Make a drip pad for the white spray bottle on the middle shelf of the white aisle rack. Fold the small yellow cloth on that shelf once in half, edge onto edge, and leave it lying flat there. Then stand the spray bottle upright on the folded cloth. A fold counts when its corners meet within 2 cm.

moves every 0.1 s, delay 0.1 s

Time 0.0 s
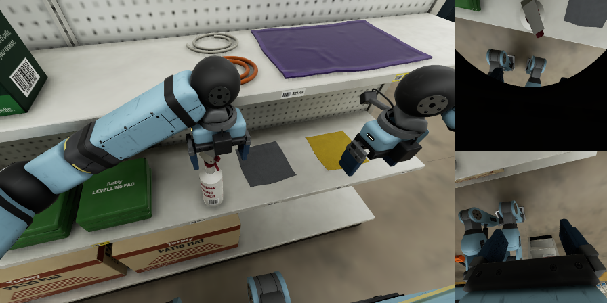C549 R577595318500600500597500525094e668561277 L496592319500600500597500525094e408587297

hold
R500503500 L500502500
R500509500e500509500 L500509500e500509500
R500517500e500518500 L500517500e500518500
R500523500e500522500 L500523500e500522500
R500526500e500522499 L500526500e499523499
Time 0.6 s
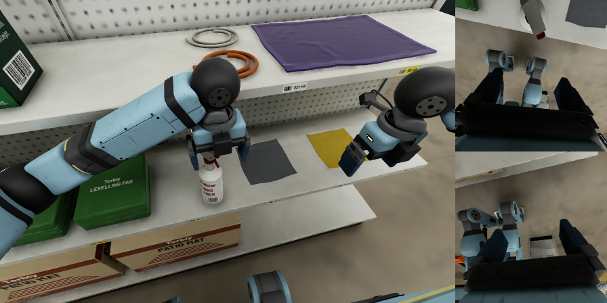C549 R577595318500600500597500525094e668560277 L496593319500600500597500525094e407586297

R500524500e500521499 L500524500e499522499
R500520500e500519500 L500520500e500520500
R500519500e500519500 L500519500e500520500
R500517500e500520500 L500518500e501519501
R500512500e500519501 L500513500e501516502
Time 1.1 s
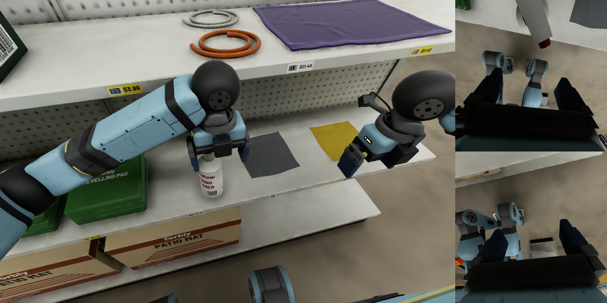C549 R577596317500600500597500525094e668560277 L496594319500600500597500525094e407587296

hold
hold
R500500500
hold
hold
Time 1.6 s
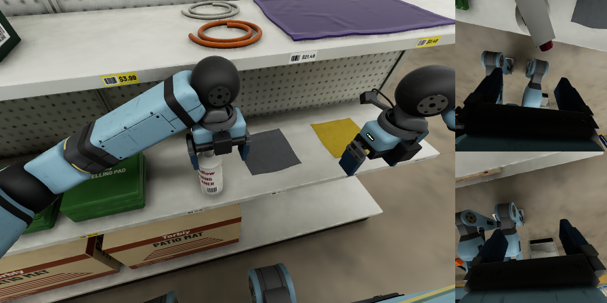C549 R577595318500600500597500525094e668561278 L496592319500600500597500525094e408587297

R506506507
R513513515
R520520523
R525525528
R527526530
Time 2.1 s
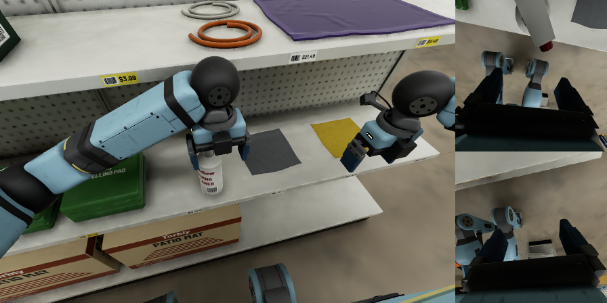C549 R585603327500600500597500525094e670554274 L496593319500600500597500525094e407587297

R527526531500501500500
R527526531
R527526531
R527523531
R527521532
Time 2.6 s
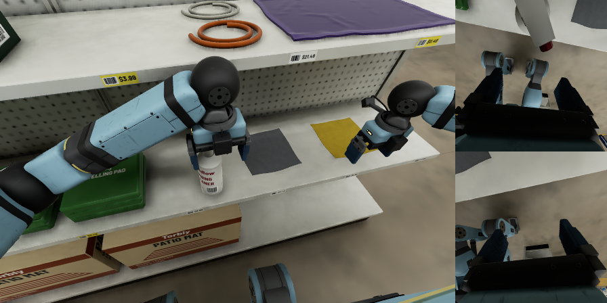C549 R598616342500600499597500524094e670555274 L496593319500600500597500525094e407587297

R528517534
R529514534
R530511535
R530509534
R524506528500501500500
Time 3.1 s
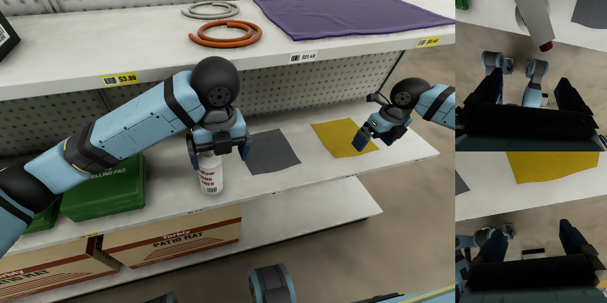C549 R615624361500600500597501524094e667565276 L496593319500600500597500525094e407587297

R516504519
R507501510
hold
hold
R500500500
R499501501500500499460
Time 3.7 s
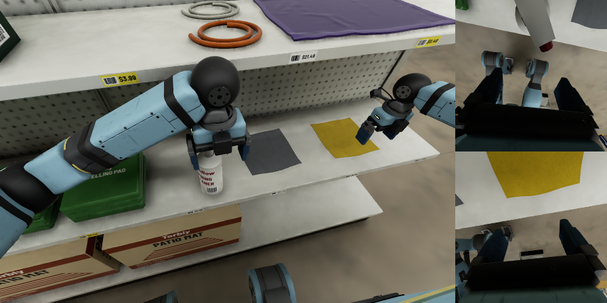C549 R620625368499600500597501523094e665570279 L496593319500600500597500525094e407587297

R493507506500500499460
R485515512500500500460
R476525518500500500460
R469530523501500500460
R466532525501500500475
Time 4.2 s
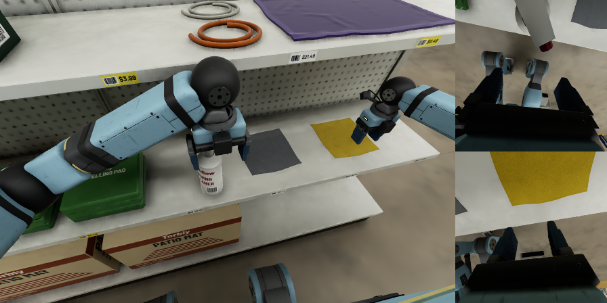C549 R612633374500600500597500523039e656584286 L496593319500600500597500525094e407587297

R468531524
R475525519
R483517513
R492508506
hold
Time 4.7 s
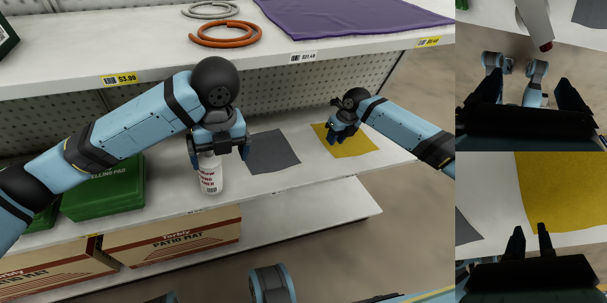C549 R600646384500600500597500523025e644595294 L496593319500600500597500525094e407587297

R500500500
hold
R500501500
R499509500
R499518500
R499519500
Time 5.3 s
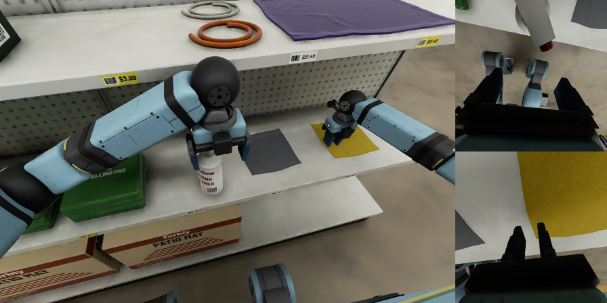C549 R599649384500600500597500523025e643596295 L496593319500600500597500525094e407587297

R500515500
R500512500
R500509500
R500507500
R500505500
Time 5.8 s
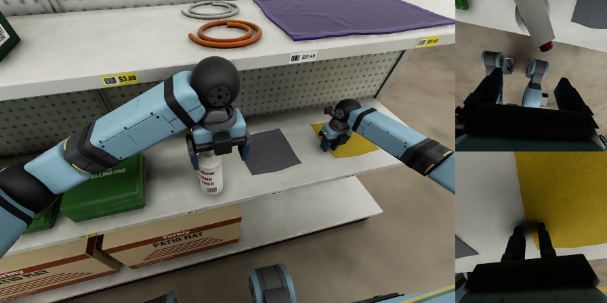C549 R599657384500600500597500523025e641599294 L496593319500600500597500525094e407587297

R500503500
R500504500
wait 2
R502505500500499501495
R504505501500499501490
R505505501
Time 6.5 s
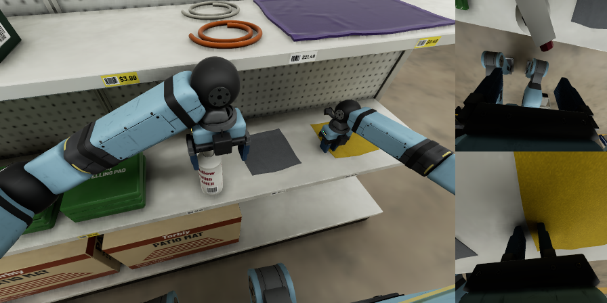C549 R599657385500600501597500524023e641599295 L496593320500600500597500525094e408587297

R505506501499500500487
R504506500499500500494
R503506500500500500494
hold
R502506499500500500505
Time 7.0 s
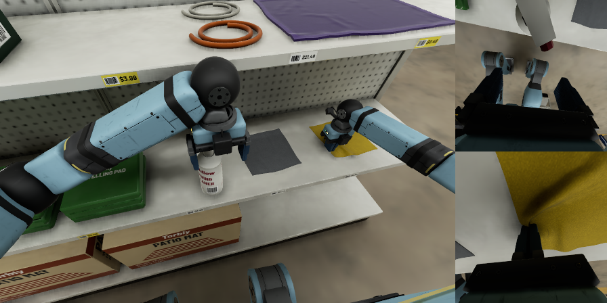C549 R601657386500600501597500524002e641598295 L496593320500600500597500525094e408587297

R503506500
hold
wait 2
R500501500
hold
hold
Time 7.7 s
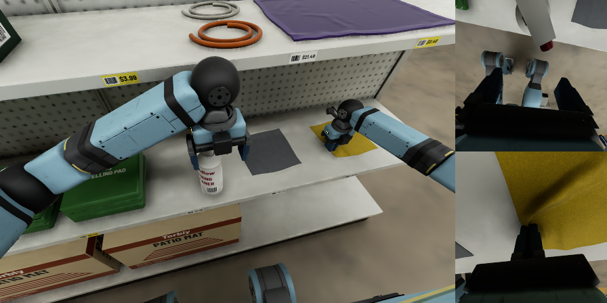C549 R601657385500600501597500524004e642598294 L496593319500600500597500525094e407587297

hold
hold
hold
R500501501500500500497
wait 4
R501492501500496500500
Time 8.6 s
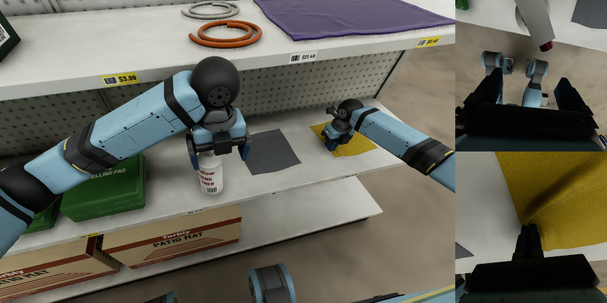C549 R601657386500600501597500524002e641598295 L496593319500600500597500525094e407587297

R503482502499493501500
R508473504499495506500
R514468506498498510500
R521469508497500512500
R524474508498500512500
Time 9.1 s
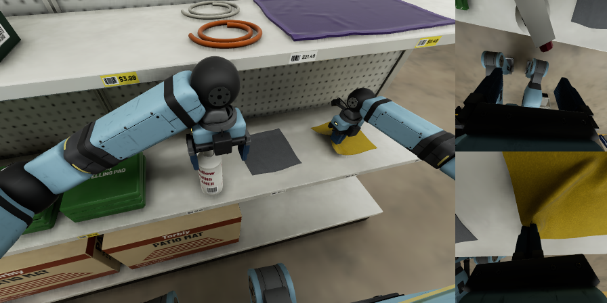C549 R606644388490599498595510531002e645593295 L496593319500600500597500525094e407587297

R517484505499500507500
hold
R500500500500500500500
hold
hold
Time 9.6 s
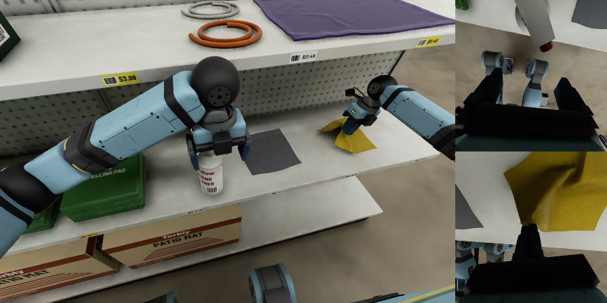C549 R612639389481598497593519530002e647591295 L496593319500600500597500525094e408587297

hold
hold
hold
hold
R488509496500500495500
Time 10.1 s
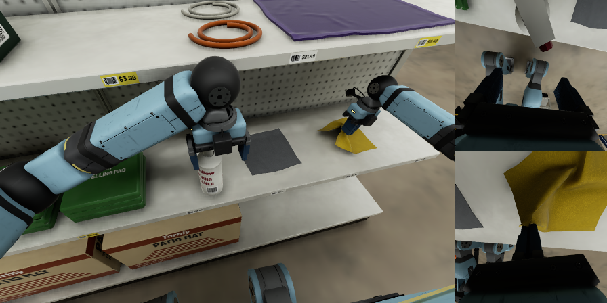C549 R611639389481598497593519530002e647591295 L496593319500600500597500525094e407587297

R476518492500500491500
R474525491501500490500
R479527493502500491500
R486526495502500493500
R491522496502500495500
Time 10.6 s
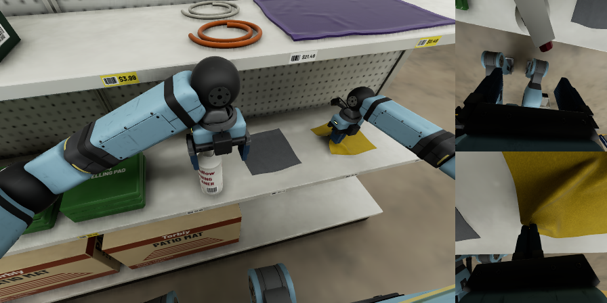C549 R602649386495600498595505530002e643595295 L496593319500600500597500525094e407587297

R496515497
R497509498500500499511
R498504499
R498501500
R499500500
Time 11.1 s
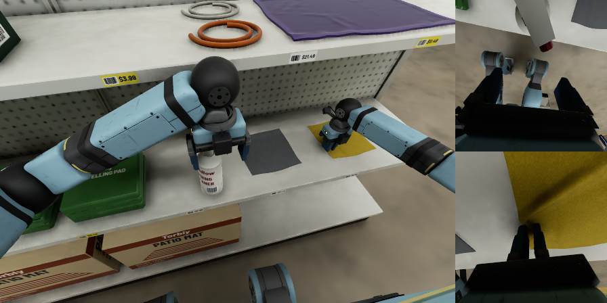C549 R599656385500600500595500530013e641598295 L496593319500600500597500525094e407587297

R499498499500500500507
R499493498
R500487498500500500508
R502483496
R504482495
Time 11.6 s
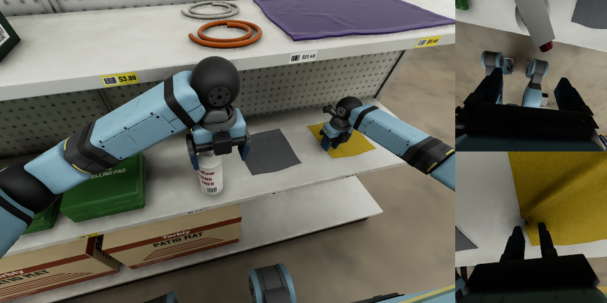C549 R598652384500600500595500530028e643597294 L496593319500600500597500525094e407587297

R505487495
R504492496
R502496498
hold
R500500500
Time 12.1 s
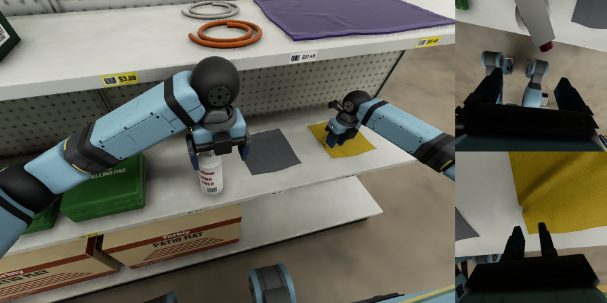C549 R600647382500600500595500530028e646594293 L496593319500600500597500525094e407587297

hold
R500502500
R496509499500501501500
R493517498500503501500
R494518499
R497516500
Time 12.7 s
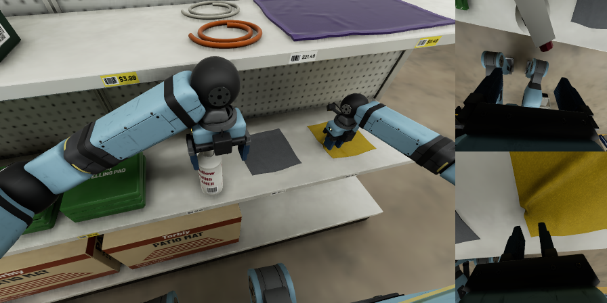C549 R599651381499600500596501528028e644596293 L496593319500600500597500525094e407587297

R499512500
R500509499
R500507499
R500505500
R500503500
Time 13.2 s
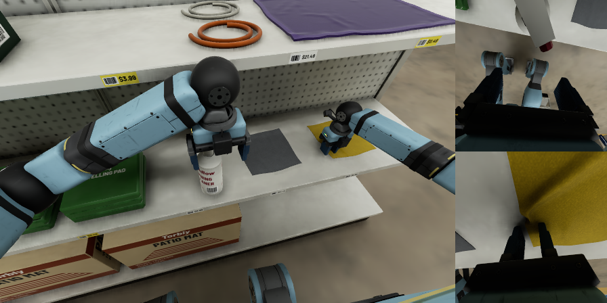C549 R598657381499600500596501527028e643599292 L496593319500600500597500525094e407587297

R500504500
R500504500500500500500
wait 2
R502506501500500500496
R504507501500500500492
R504507501
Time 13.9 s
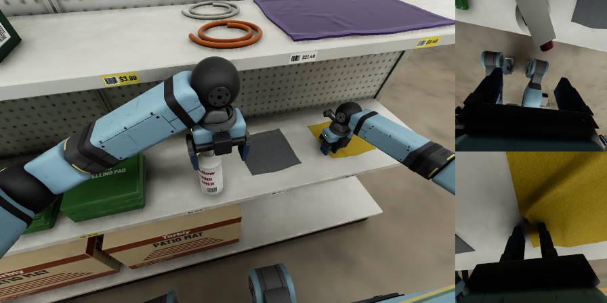C549 R599657382500600501596500527019e643599293 L496593320500600500597500525094e408587297

R504507500499500501492
R504507500
R503507500500500500497
R503507500
R503507500499500500497
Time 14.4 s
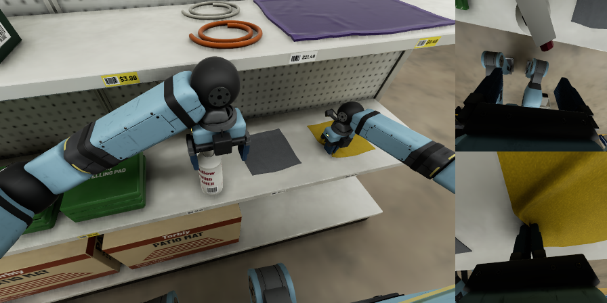C549 R600657382500600501596500527006e643598293 L496593320500600500597500525094e408587297

R503507500
R502507500500500501505
R503507499
R503507499499500500495
hold
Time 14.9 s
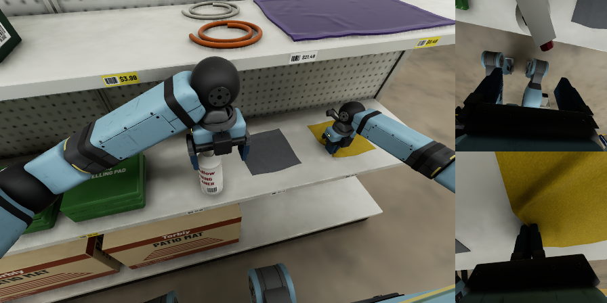C549 R601657383500600500596500527005e643598293 L496593320500600500597500525094e408587297

R502507500
hold
hold
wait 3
R502496500
R504485502
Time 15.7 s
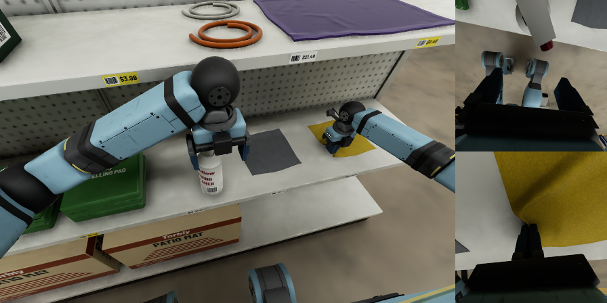C549 R602657383500600500596500527002e643598293 L496593320500600500597500525094e408587297

R507473505499500505500
R512468507498500510500
R519470508497500512500
R524473509497500512500
R528478510497500512500
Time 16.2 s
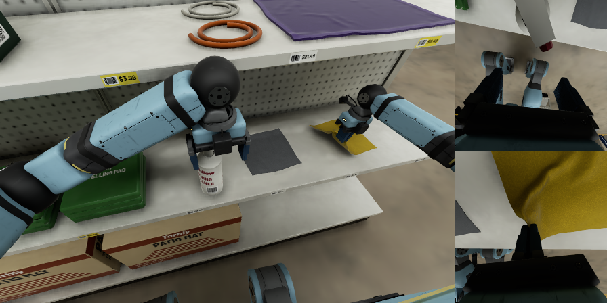C549 R610641386483599496595517527002e648592293 L496593319500600500597500525094e407587297

R532482511497500512500
R534489510497500512500
R534496509497500512500
R532508507497500512500
R529518505497500511500
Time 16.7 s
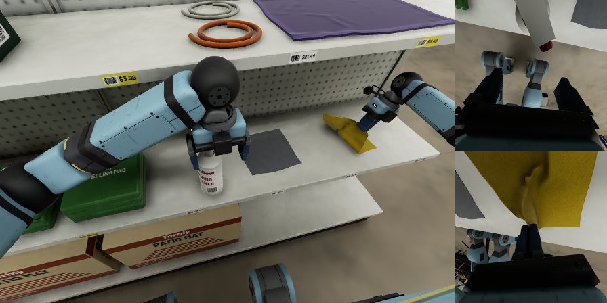C549 R628637391461592490588540525002e647590296 L496593319500600500597500525094e408587297

R518514502498500507500
R505505501
R500500500
hold
hold
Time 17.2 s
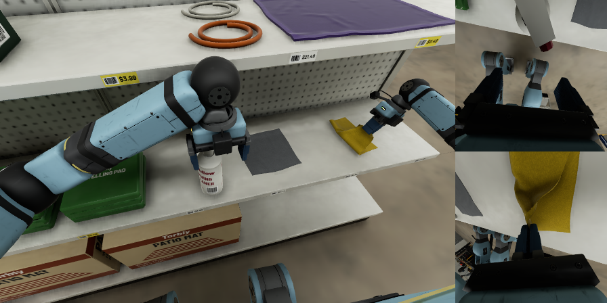C549 R632641392456589489585546525002e645590298 L496593319500600500597500525094e408587297

hold
hold
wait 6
R512509502500500503500
R523518504499500505500
R522523502
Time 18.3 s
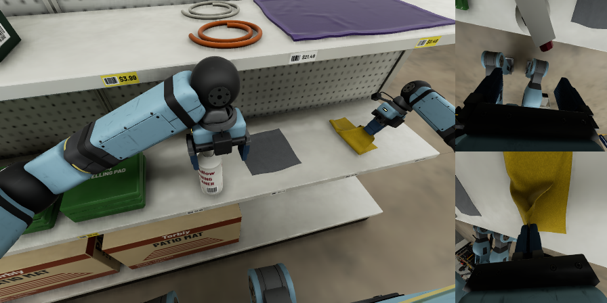C549 R636643393453588488584548525002e644590299 L496593320500600500597500525094e408587297

R516523501
R512519500500500500500
R509515500
R505508500
hold
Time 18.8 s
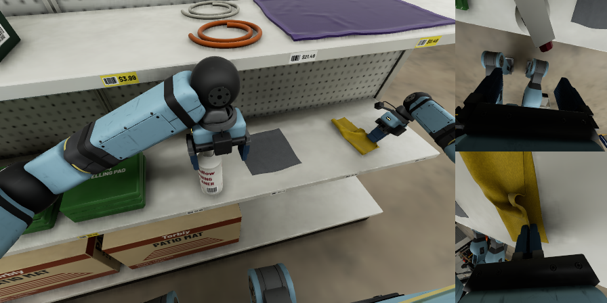C549 R643654393451586488583550524002e638591305 L496593319500600500597500525094e407587297

R500500500
hold
hold
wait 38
R501500500500500500511
hold
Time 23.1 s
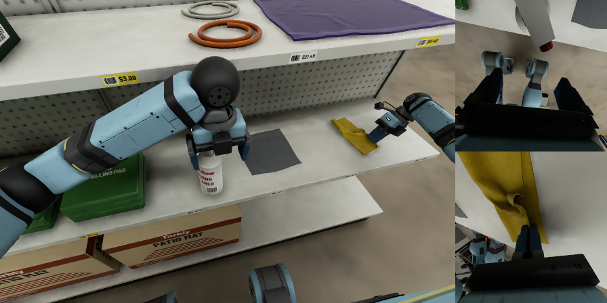C549 R644654393452587488583550524002e638591305 L496593319500600500597500525094e407587297

R501500501
R502500501
R506497502
R509493503500500500517
R510486504
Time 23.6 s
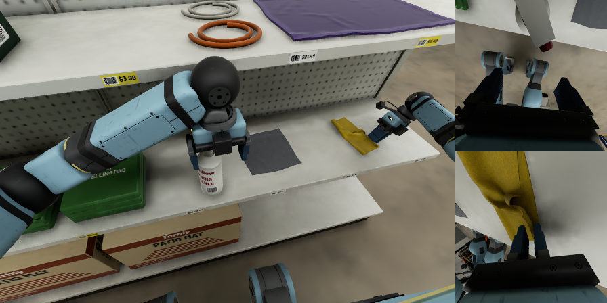C549 R646652394451587488583550524030e637589308 L496593319500600500597500525094e407587297

R508480503
R501472503501500498500
R494470504502499494500e517492487
R491479509503498489500
R492491515504498485500
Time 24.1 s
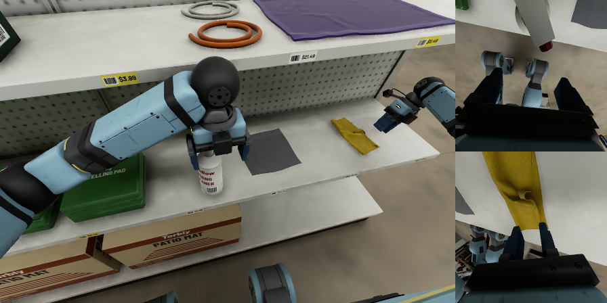C549 R646640396457590489586544526030e641586305 L496593320500600500597500525094e407587297

R493498519505498483500
R493498519505497483500
R493497519505497483500
R493497518505497483500
R494498514504498487500
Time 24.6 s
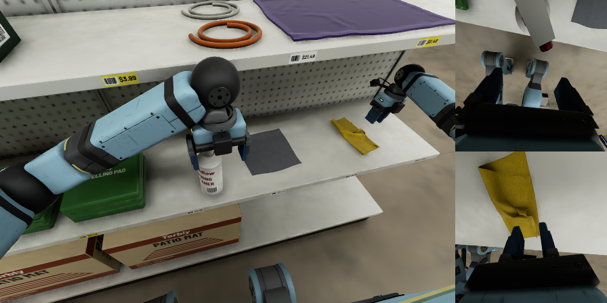C549 R642638406488599497594512533030e640584308 L496593319500600500597500525094e407587297

R497498510503499491500
R499498505
hold
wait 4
R501501499500500499500
hold
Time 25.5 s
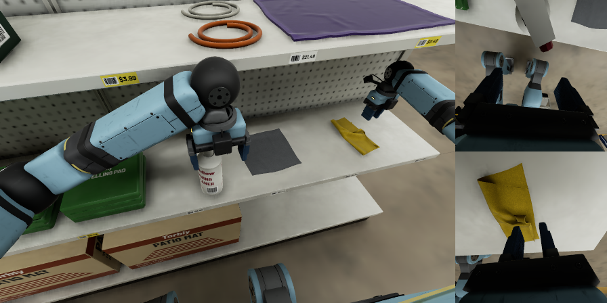C549 R641637410499600500594501535030e639583310 L496593319500600500597500525094e407587297

hold
hold
R498508487500500500484
R497516473
R497520467500499501500
